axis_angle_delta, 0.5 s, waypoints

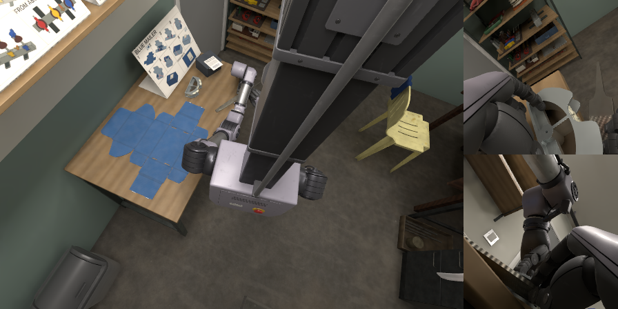R 646 80 838, 61 79 -7, -1 9 100, 0, tips 15 39 124, 21 53 125, 5 53 125, -11 54 121, -29 50 109. L 705 135 856, 2 -1 -100, -100 5 -2, 51, tips 16 -2 126, 25 -92 127, 5 -44 73, -11 -40 65, -27 -38 58. Base. Camera -300 98 1940, 43 -1 -90, 20 -97 10

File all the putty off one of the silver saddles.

right position: 0.8 -0.3 0.0; rotation: 0.97 0.24 -0.05 0.3; thumb: 0.7 3.6 -2.0; index: -0.2 -2.2 -1.1; middle: 0.0 -0.9 -0.5; ring: 0.0 -0.3 -0.1; little: 0.0 0.0 0.0
left position: -0.4 0.0 -1.0; rotation: 0.45 -0.85 -0.28 0.6; gripper: 6.1; thumb: -0.1 0.6 -0.1; index: 0.0 -0.5 0.0; middle: 0.0 0.0 0.0; ring: 0.0 0.0 0.0; little: 0.0 0.0 0.0
base: 0.0 0.0 0.0
